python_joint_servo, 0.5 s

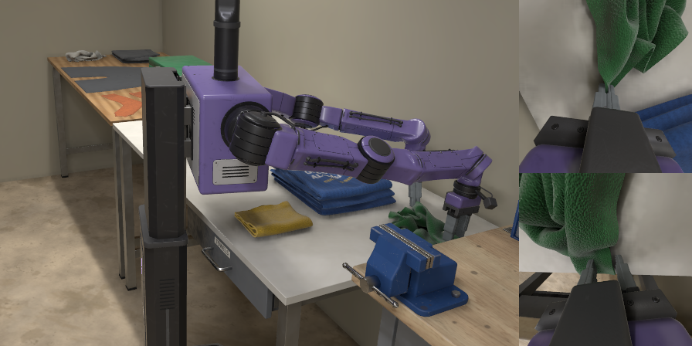R joints 74 4 117 21 -84 -112 -60, 655 -187 822, -12 -5 -99, 93 36 -13, 37. L joints 72 0 113 28 -69 -94 -55, 647 16 829, -5 -37 -93, -96 27 -5, 4. Torso joints 728. Base. Camera -241 -1417 1546, 25 90 -37, 97 -25 5
right.servo_j([1.298, 0.063, 2.038, 0.362, -1.460, -1.949, -1.042])
right.gripper.move(0.037)
left.servo_j([1.262, -0.007, 1.976, 0.496, -1.206, -1.641, -0.951])
left.gripper.move(0.004)
torso.move(0.728)
base.move(0.000, 0.000, 0.000)

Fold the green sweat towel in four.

right.servo_j([1.311, 0.032, 2.030, 0.299, -1.467, -1.940, -1.068])
left.servo_j([1.263, -0.011, 1.975, 0.486, -1.206, -1.640, -0.956])
left.gripper.move(0.000)
